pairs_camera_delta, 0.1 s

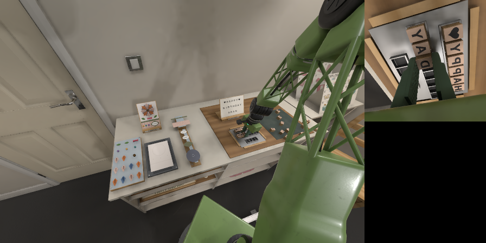R 418 89 820, 0 69 72, -29 -69 66, 23. Base. Camera 687, 0 -69 -73

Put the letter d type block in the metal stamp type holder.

position x=+1 y=+4 z=+5 grip=-23 | base forward=+0 left=+0 turn_left=+0.0
